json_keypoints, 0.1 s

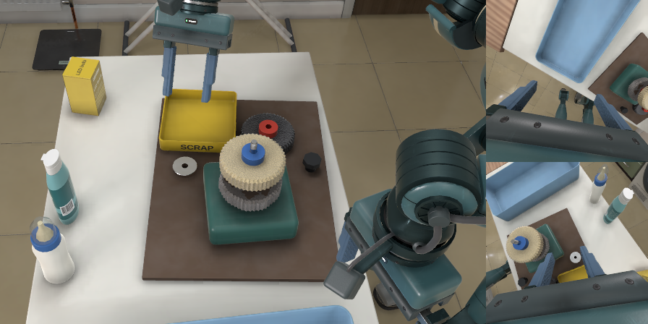R 596 -228 207, 31 42 -85, 81 -59 0, 50. L 543 198 253, 0 0 -100, 0 -100 0, 110. Base. Camera 813 379 804, -30 -57 -76, -91 42 5
{"right": {"points": [559.7, -278.7, 309.5, 568.1, -207.6, 207.1, 624.8, -248.5, 207.2]}, "left": {"points": [542.9, 198.2, 372.7, 543.0, 133.2, 252.7, 542.9, 263.2, 252.7]}, "base": [0.0, 0.0, 0.000]}

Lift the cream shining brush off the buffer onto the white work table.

{"right": {"points": [543.4, -248.4, 330.5, 555.6, -177.9, 228.1, 610.0, -221.7, 228.2]}, "left": {"points": [542.9, 198.4, 372.7, 543.0, 133.3, 252.8, 542.9, 263.3, 252.7]}, "base": [-0.1, 0.1, 0.000]}
